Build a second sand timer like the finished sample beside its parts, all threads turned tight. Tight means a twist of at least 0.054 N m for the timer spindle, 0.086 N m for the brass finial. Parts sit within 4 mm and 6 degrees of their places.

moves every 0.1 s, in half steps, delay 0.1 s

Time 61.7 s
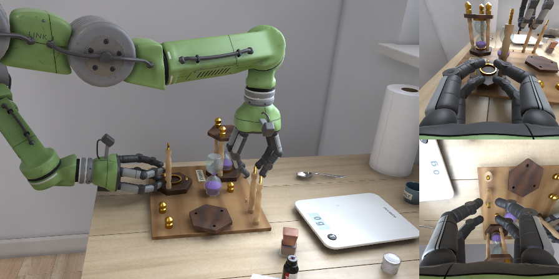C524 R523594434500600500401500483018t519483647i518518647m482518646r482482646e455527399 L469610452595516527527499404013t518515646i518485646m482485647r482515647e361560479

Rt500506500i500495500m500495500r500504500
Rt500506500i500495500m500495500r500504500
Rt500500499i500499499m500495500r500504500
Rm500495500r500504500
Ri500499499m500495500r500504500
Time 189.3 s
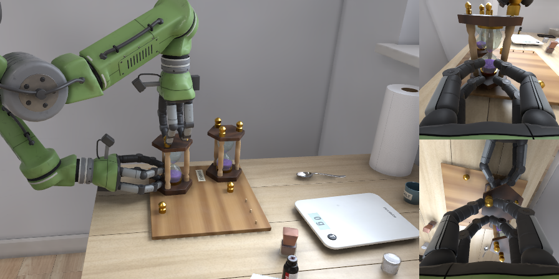C524 R481583448500600500473500596011t518486646i518514646m482505646r482494645e426542399 L469610452595516527527499404013t518515646i518485646m482485646r482515646e359563481

R497500482498614500500e494504490 Le496500500
R493500482500612500500e492500486
R489500484500612500500e488500486
R488500488500604500500e486494488 Lr500499500e500498500
R490500492500582500500e490498490 Lr500499501
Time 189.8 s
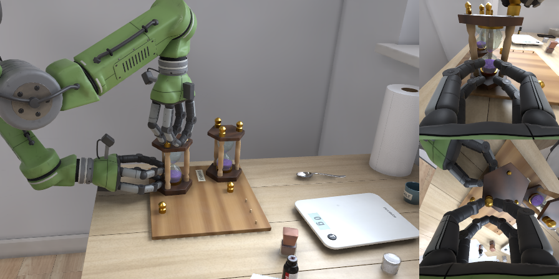C524 R479583444500600500570500571011t518486646i518514646m482505646r482494645e424544396 L469610452595516527527499404013t518515646i518485646m482485646r482516646e360563481

R492500496500556500500t500507497i500489496m500491496r500509496e494502496
R496500498500530500500t500501499i500498499m500498499r500502499 L494520506
R498500500500512502500t500499500i500501500m500501500r500499500 Lm500497501
R500500500500504502500t500499500i500502500m500501500r500499500
Rt500498500i500502500m500502500r500498500
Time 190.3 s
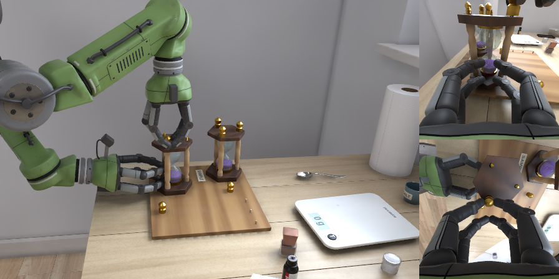C524 R477583443500600500595500532015t518485647i518516647m482507646r482493646e423544395 L469610452595516527527499404013t518515646i518485646m482485646r482515647e360563481

Rt500498500i500502500m500502500r500498500
Rt500495500i500505500m500509500r500491500
Rt500497500i500503500m500510501r500490501 Lm500498501r500501500
Rm500509501r500491501
R502502500500498500500
